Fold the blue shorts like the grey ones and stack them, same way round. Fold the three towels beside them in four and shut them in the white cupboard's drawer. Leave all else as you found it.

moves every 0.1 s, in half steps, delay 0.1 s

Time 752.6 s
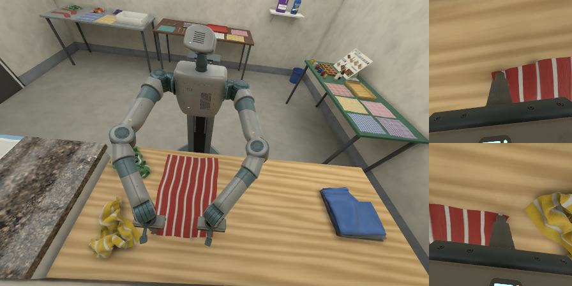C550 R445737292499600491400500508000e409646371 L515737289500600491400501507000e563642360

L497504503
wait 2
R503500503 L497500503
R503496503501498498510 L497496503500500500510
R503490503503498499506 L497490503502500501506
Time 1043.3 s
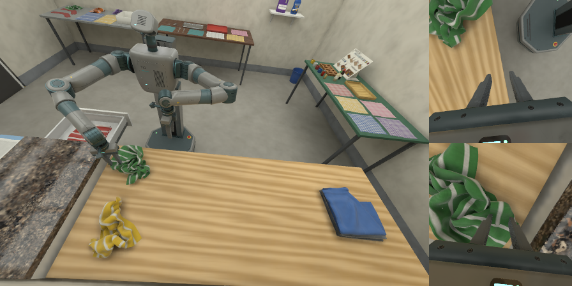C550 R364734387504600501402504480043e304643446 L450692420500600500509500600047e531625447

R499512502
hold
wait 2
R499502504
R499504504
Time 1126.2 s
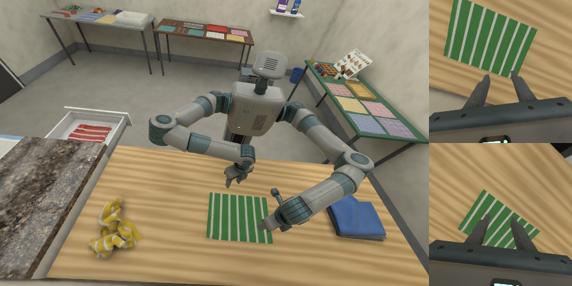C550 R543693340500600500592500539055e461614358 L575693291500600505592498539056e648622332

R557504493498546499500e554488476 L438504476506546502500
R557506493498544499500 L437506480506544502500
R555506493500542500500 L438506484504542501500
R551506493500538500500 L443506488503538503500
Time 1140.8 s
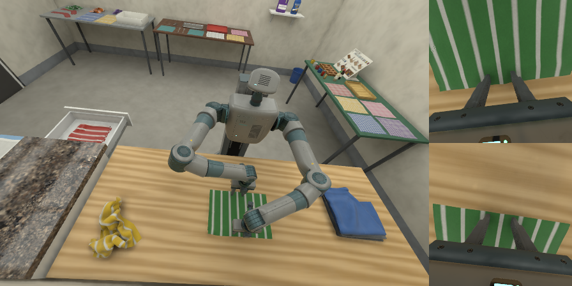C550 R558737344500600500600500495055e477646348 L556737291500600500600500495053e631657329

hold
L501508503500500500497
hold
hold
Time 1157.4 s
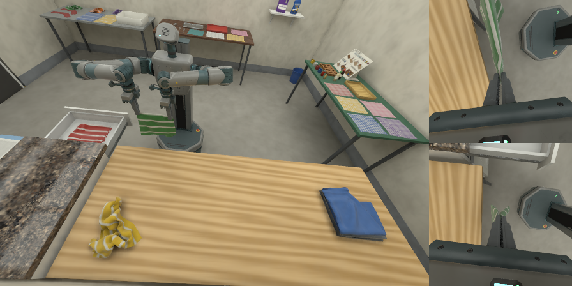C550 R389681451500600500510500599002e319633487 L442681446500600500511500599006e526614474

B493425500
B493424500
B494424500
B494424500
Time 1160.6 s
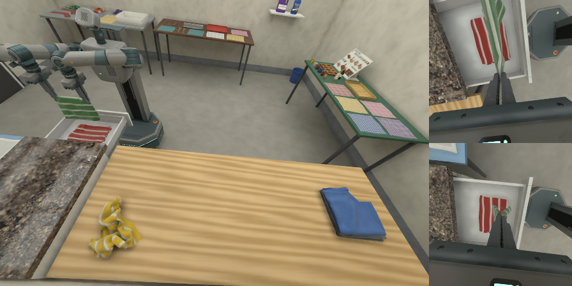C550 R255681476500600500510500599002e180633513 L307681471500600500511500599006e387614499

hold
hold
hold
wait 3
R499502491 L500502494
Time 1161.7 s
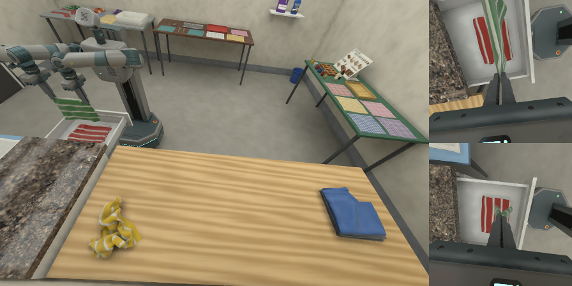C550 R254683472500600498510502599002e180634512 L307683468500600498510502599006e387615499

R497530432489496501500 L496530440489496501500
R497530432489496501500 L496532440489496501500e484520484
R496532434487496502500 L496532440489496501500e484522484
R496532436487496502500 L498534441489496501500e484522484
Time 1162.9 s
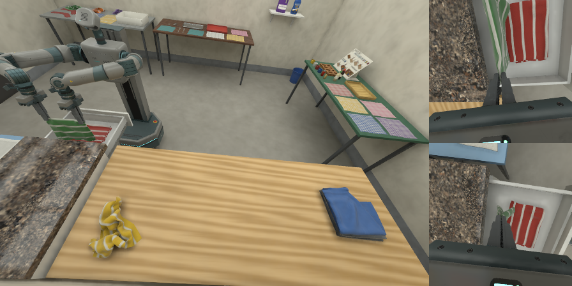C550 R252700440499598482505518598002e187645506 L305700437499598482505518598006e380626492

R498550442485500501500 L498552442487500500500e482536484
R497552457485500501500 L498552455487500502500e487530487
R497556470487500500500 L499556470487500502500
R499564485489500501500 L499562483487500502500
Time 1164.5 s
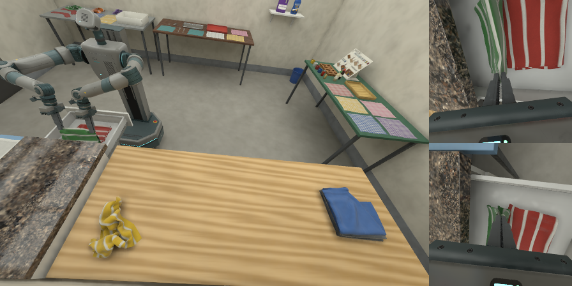C550 R253728448498594466505534594002e178660509 L305728446498594466505535594006e384637490

R502508540 L502508539
R500504525 L502504526
hold
hold
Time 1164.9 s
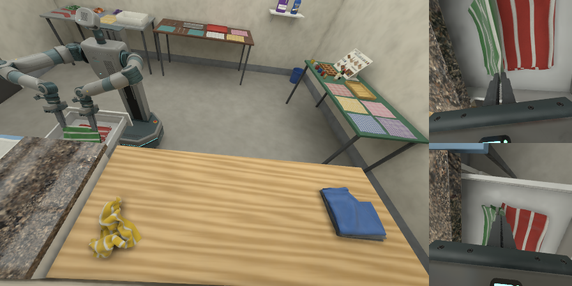C550 R253729454498594466505534594002e176660510 L306729452498594466505534594006e385636490

hold
R501498503
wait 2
L499498502
R501504511 L499504510
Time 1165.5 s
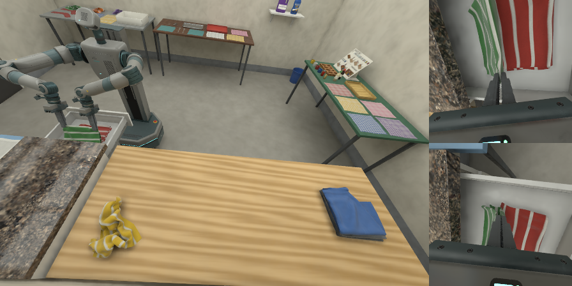C550 R253729455498594466505534594002e176660511 L306729452498594466505534594006e386637490

R502510520 L500510519
R501522534 L501522534
R502530545 L502528545
R502534553498498499500 L502534553
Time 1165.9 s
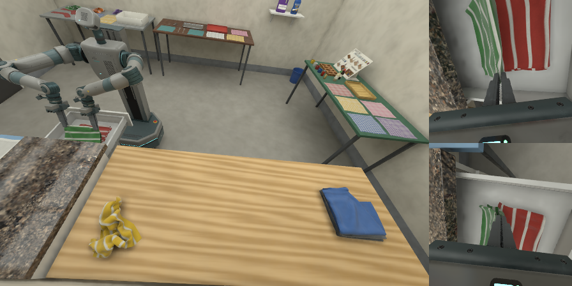C550 R253731458498594466505534594002e176661511 L306731455498594466505534594006e386637490

R503536556 L503536556
R502538558 L502538558
R502538558 L502538558e494522494
R502538558 L503538556e492522493
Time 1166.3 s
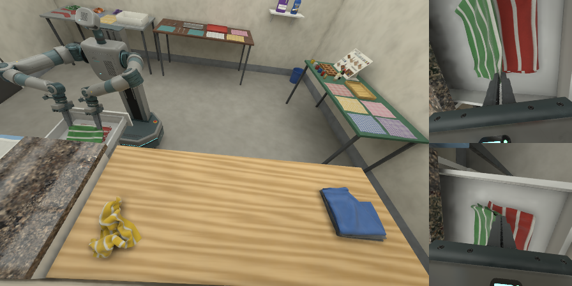C550 R254737466499594465504535594002e173665512 L306737464498594466505534594006e386641489

R502540558499500502500 L503538556497498501500e490524492
R503538556 L502538558
R505538556 L502538558
R504536552498500499500 L502536553
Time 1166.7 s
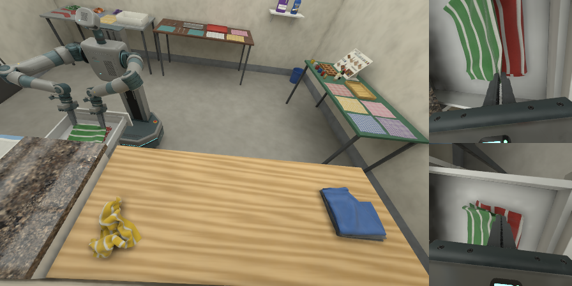C550 R254744475498594465504535593002e172669513 L306744472498594465504535593006e384644488

R502532547 L502530547498500499500
R502526539 L502526539
R501518530 L501518530
R501510517 L503510518
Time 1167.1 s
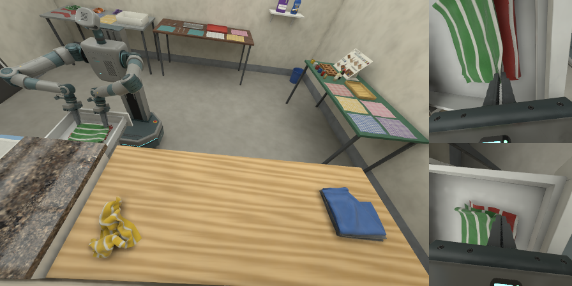C550 R254749482499593464504536593002e172674514 L307749479498593464504536593006e383649487

R501504511
hold
hold
hold
hold
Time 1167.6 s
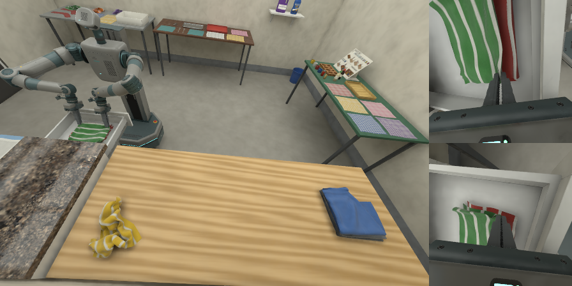C550 R254750483499593464504536593002e172675514 L307750481498593464504536593006e382650486

R501498503499500502516 L499500502500500500512
hold
hold
L501498503
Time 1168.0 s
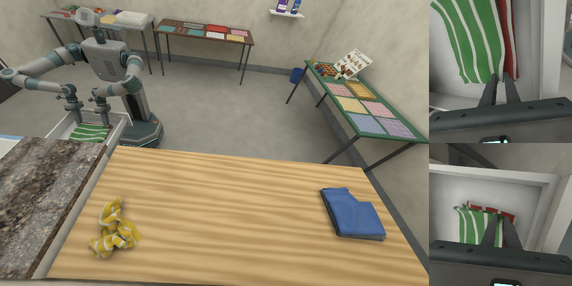C550 R254750483498593464504536593018e172675514 L307750481498593464504536593018e382650486

hold
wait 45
R500498500498500499510 L499498502500500500510
hold
hold
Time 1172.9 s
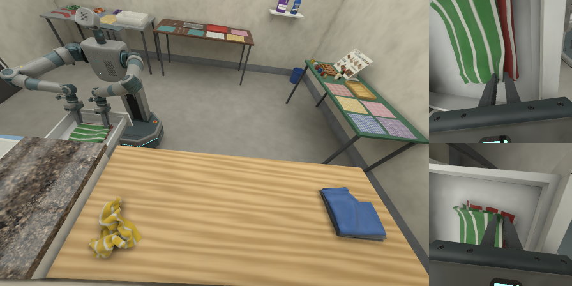C550 R255750483498593464504536593026e172675514 L307750481498593464504536593020e382650486

R499498502500500500500
hold
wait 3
R501488511 L503486509
R502472520 L503472518
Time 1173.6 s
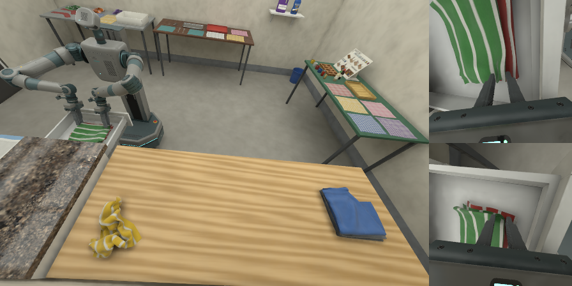C550 R254750483498593464504536593028e172675514 L307750481498593464504536593028e382650486

R504450527503500499500 L505452525500502500500
R504434527504500499503 L504434527502502501503
R503420518509500499500 L503420518506502500500
R501414509513500500506e499434497 L501414509513500500503e518428521
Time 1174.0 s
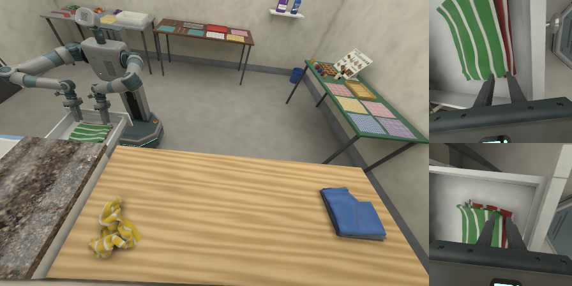C550 R255742487499594465504535593031e172672514 L307742484498594465505535593031e383646487

R501410498517500499500 L500412500517500499500
R500410494519500500504 L500412494517500499504
R500414487519500500500 L502414488517500499500
R499418483517500499505 L506418483517500499505
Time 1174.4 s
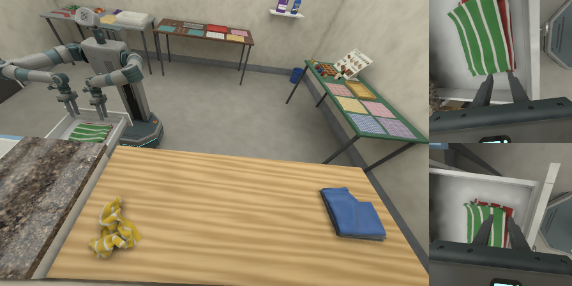C550 R255731487499596472504528596038e171662514 L307731484498596471505529596038e386635491

R497422476515500499500 L510422476517500499500
R495426469515500499505 L517426468515500499505
R492430461515500499500 L524428459515500499500
R490432453515500501505 L530432453515500501504
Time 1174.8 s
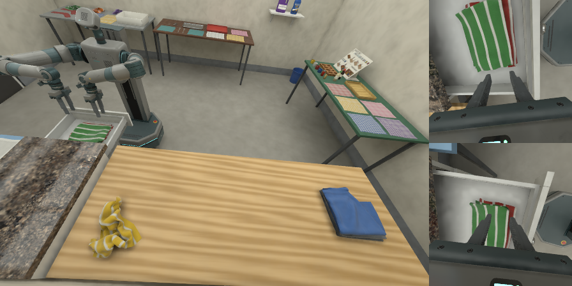C550 R254717482499598482504518598048e172654514 L309717480499598481505519598048e391628494

R491440451513500500500 L534440448513500500500
R491448451511500499500 L533448450511500499503
R492460460509500499500 L529460457509500499500e515490511
R492470468506500500500 L523470468506500500500e508494507
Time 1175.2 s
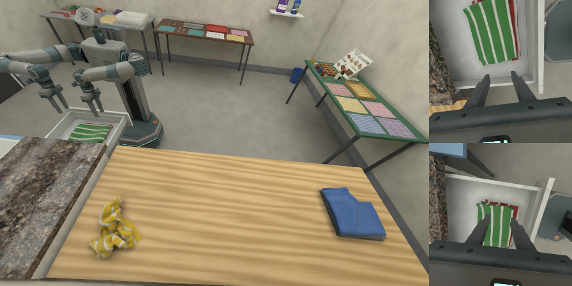C550 R253708474500599489504511599053e174649513 L314708472499599489505511599055e396626497

L515482480504500499500
R497488491500500500503
hold
hold
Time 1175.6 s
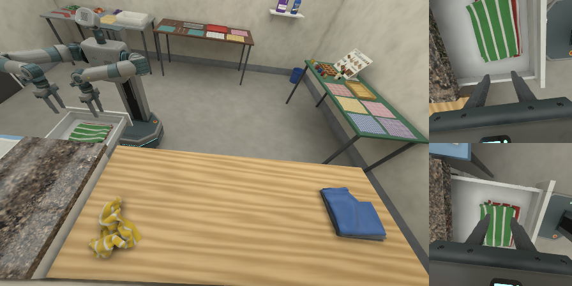C550 R252705471500600492504508600053e175647512 L317705468499600491505509599055e397625499

hold
hold
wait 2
R498496493502498501500 L496494492500506500500
R494494479502496501497 L494492481500514500497
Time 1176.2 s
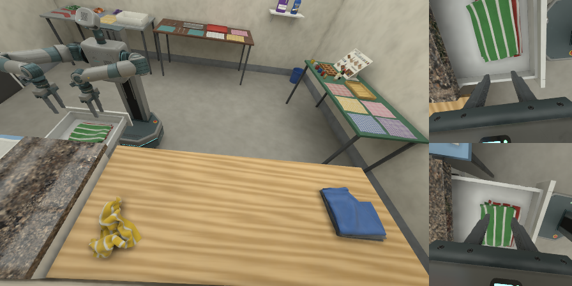C550 R252705471500600491504509600056e175647512 L317705468500600491505509599055e397625499

R489490463504494501500 L489490463503524499500
R484488446504492501500e516496490 L485488449503532499500
R482486439504490501500e523492487 L481486441504538499500
R479484434504488501497 L480484439505540497497
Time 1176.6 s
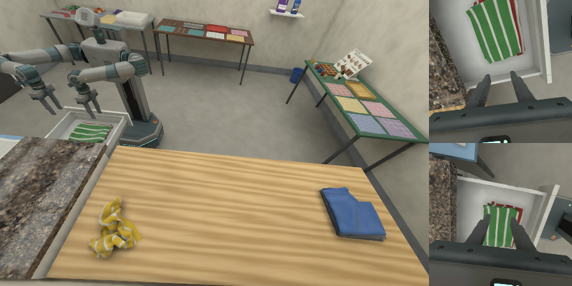C550 R250704465500600494501506600053e177647511 L315704462499600493518507598052e395626497

R479482434502488501500 L481482437503542497500
R480482432502488501500 L479482436503542499500
R480482432502488501500 L481484437503542499500
R480484432504488501497 L481484437503542499500e448512479
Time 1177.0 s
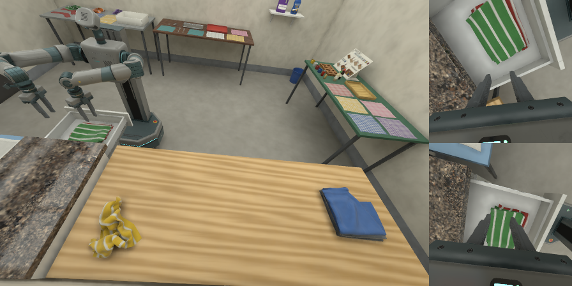C550 R247701454500600496494504600050e180646509 L312701452499600496540504592049e389628494

R481484435504488501500 L481484437503542499500
R481484435504490501500 L481484437503542499496
R482484439502490501500 L481484441503538499500
R483486444502490501500 L484484446503534499500
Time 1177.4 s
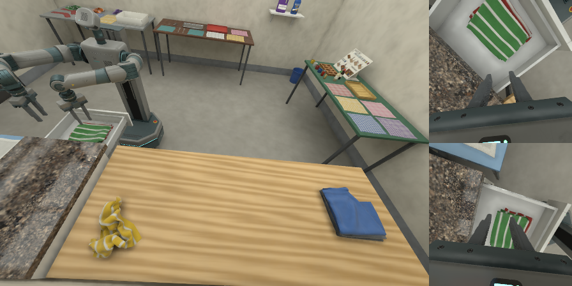C550 R244699443500600499488501599047e186645506 L308699441499600499560502580045e381630491

R487488456 L488488458501528498500
R490490467502494501500 L491490470501522498500
L495494484
hold
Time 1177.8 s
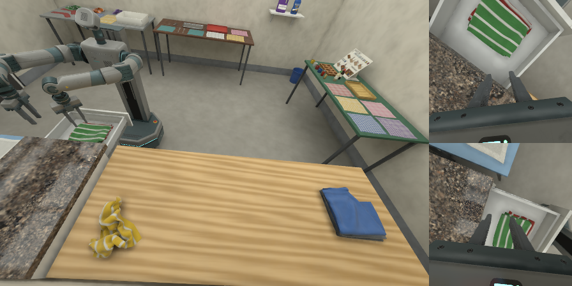C550 R241698436500600500484500599047e191644504 L306697434500600500571500570045e374632488

hold
hold
hold
B501502500
R499498502 B502508500
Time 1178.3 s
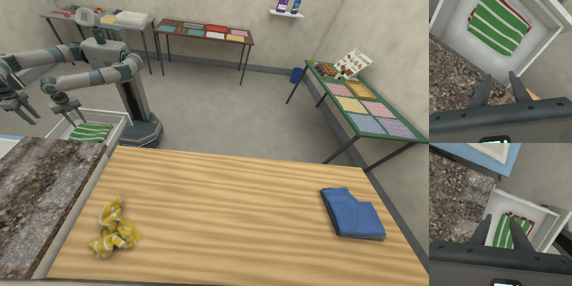C550 R241697435500600501483499599047e192644503 L306697434500600500572500569045e372632488

B504516500
B506525500
R508498501499500502500 B508533500
B510541500
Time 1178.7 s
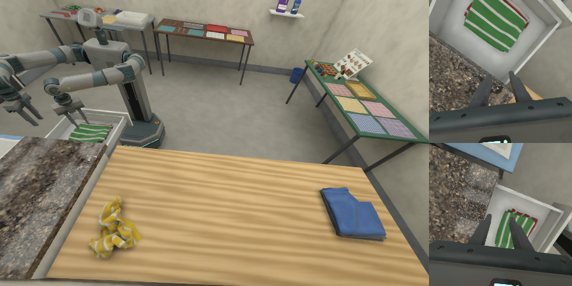C550 R248697432500600500484500599047e198644501 L313697431500600500572500569045e378632486

B512547500
B514553500
B515559500
B516563500
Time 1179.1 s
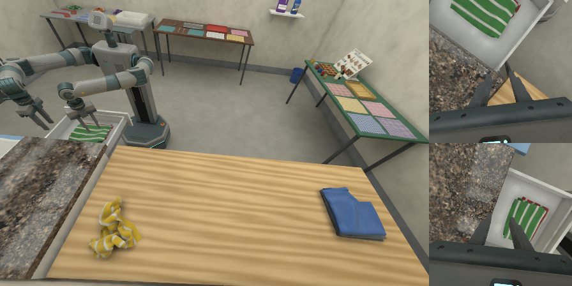C550 R269697425500600500484500599047e217644495 L334697424500600500572500569045e397632479

R503496503 B517566500
B517569501
B517570501
B518570500
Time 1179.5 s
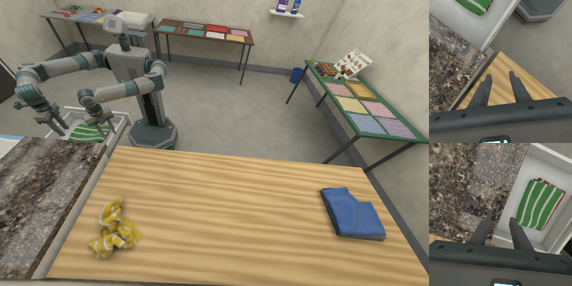C550 R293697416500600500483500599047e244644485 L358697415500600500572500569045e424632469

B518569500
B517567500
B516564500
B515560500
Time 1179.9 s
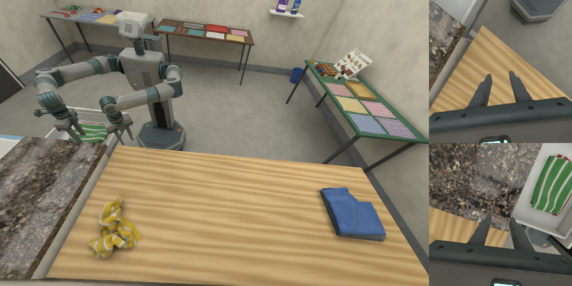C550 R322697406499600500483500599047e273644475 L387697405500600500572500569045e453632459

B514555501
B512548501
B511542500
B509535500
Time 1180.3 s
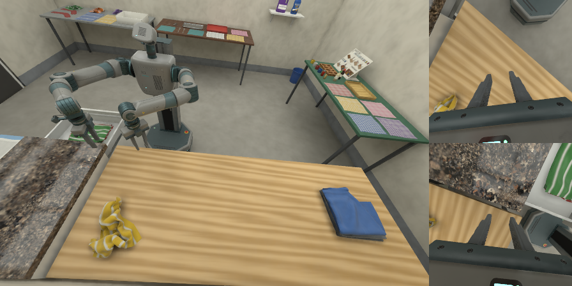C550 R347697397499600500483500599047e296644466 L413697396500600500572500569045e476632451

B507527500
B504518500
B502510500
B502503500
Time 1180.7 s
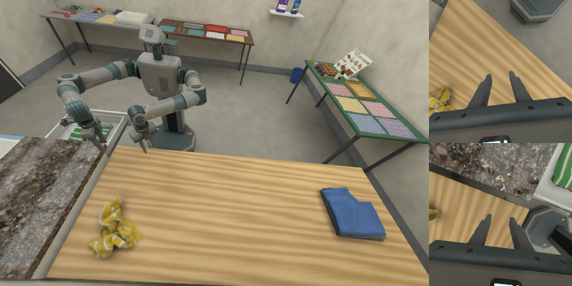C550 R358697394499600500483499599047e308644462 L423697392500600500572500569045e488632447

B506501500
B512502500
B518504500
B524505500
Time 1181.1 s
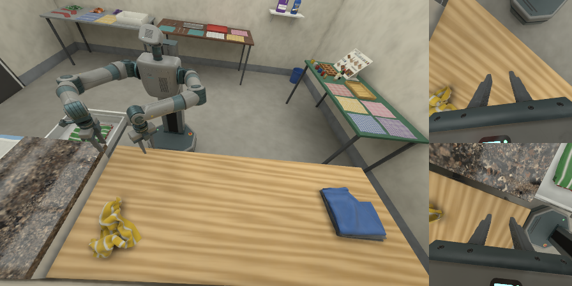C550 R357697391500600500483500599047e309644460 L422697390500600500572500569045e489632445

B530507500
B535508500
B540508499
B544509499
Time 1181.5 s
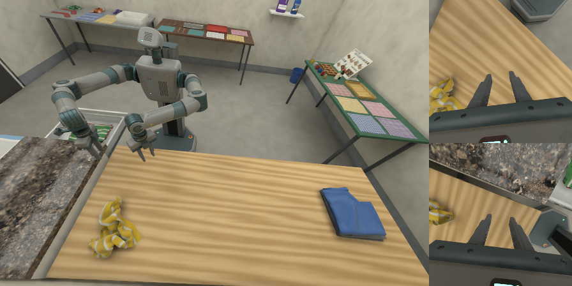C550 R359697377499600500483500599047e311644447 L424697376500600500572500569045e490632432

B547510500
B549511500
B552511500
B553511500
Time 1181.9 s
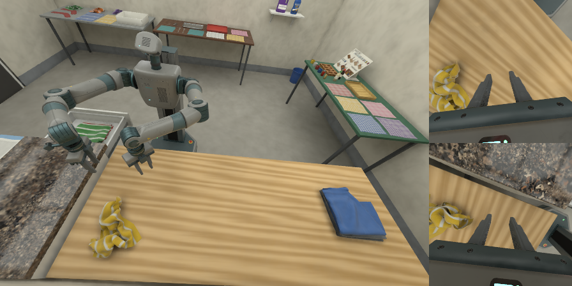C550 R361697356499600500483500599047e313644428 L427697355500600500572500569045e492632412

B553511500
B553511500
B552511500
B550511500
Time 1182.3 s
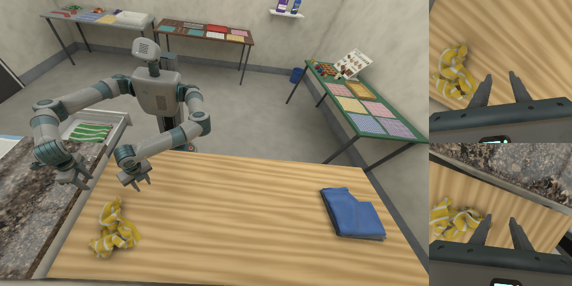C550 R364697333499600500483500599047e315644405 L429697332500600500572500569045e495632389

B548510500
B545509500
B541508500
B536508500
